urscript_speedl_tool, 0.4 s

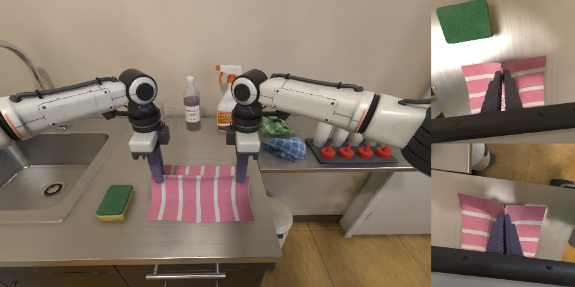R 70 411 389, 0 100 -1, 0 -1 -100, 2. L -158 410 389, 0 100 0, 0 0 100, 7. Base. Head 0 37. Camera 1378, 0 60 80, 100 0 0

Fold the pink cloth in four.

speedl(in_tool([0.000, 0.000, -0.003, 0.00, 0.00, 0.00]), a=5) # right
rq_move(250) # right
speedl(in_tool([0.000, -0.003, -0.003, 0.00, 0.00, 0.00]), a=5) # left
rq_move(242) # left
set_base([0.000, 0.000, 0.000])
set_head([0.00, 0.00])
